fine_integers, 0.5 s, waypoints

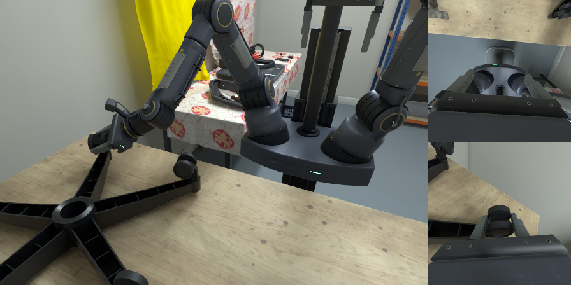R 515 -539 82, 26 -85 -46, -79 -46 40, 49. L 308 31 361, 0 0 -100, 0 -100 0, 110. Camera 933 47 463, -77 -38 -52, -43 90 -1
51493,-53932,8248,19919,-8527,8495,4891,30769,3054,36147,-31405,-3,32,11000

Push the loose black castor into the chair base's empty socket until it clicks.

51306,-54051,6927,19930,-8568,8522,3892,30771,3011,36153,-31403,-3,31,11000
